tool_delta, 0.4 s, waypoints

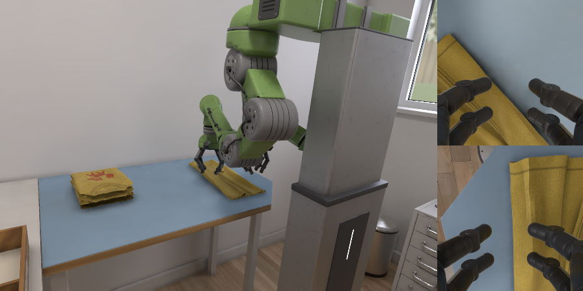R 183 413 1129, -4 100 -2, -85 -4 -52, 38, tips 18 -27 146, 18 27 147, -18 27 147, -18 -27 147. L -8 391 1041, 4 100 2, -98 4 20, 39, tips 18 27 147, 18 -28 147, -18 -27 147, -18 28 147. Base. Camera 1282, 2 27 96, 100 -7 0

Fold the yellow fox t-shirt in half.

R523510506498500448501t500499500i500500500m500500500r500500500 L512466513501498526500t500500500i500500500m500500500r500501500 B500500500
